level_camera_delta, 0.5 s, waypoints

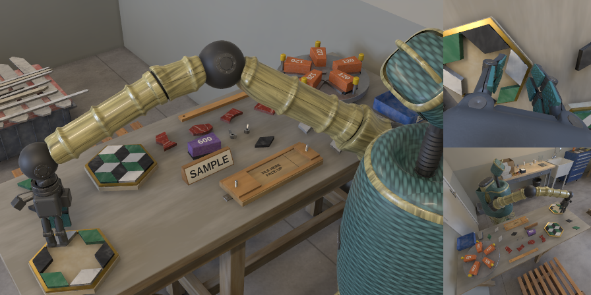R -418 983 910, 0 100 0, -12 0 99, 52. Base. Camera 1039, 0 62 79, 100 0 0

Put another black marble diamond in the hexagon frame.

R451475572500474500516 B501500500
